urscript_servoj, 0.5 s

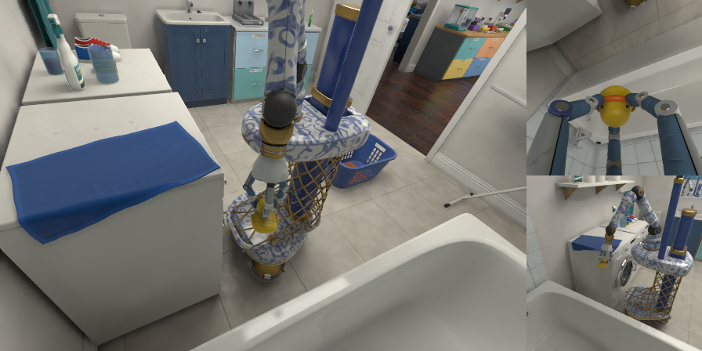R joints -38 29 19 116 -17 25 -58, 330 381 893, 11 20 -97, -59 80 10, 35, tips 0 -24 146, 23 13 146, -23 13 146. Torso joints 532. Camera 587 747 1388, -41 -63 -66, -88 45 12
servoj([-0.6669, 0.4985, 0.3255, 2.0165, -0.2908, 0.4388, -1.0117])
rq_move(192)
set_thumb([0.000, -0.024, 0.146])
set_index([0.023, 0.013, 0.146])
set_middle([-0.023, 0.013, 0.146])
set_torso([0.532])

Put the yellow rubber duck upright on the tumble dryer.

servoj([-0.3034, 0.2084, 0.3936, 2.1571, -0.0715, 0.5745, -1.2481])
rq_move(218)
set_thumb([0.000, -0.019, 0.144])
set_index([0.013, 0.009, 0.143])
set_middle([-0.012, 0.008, 0.142])
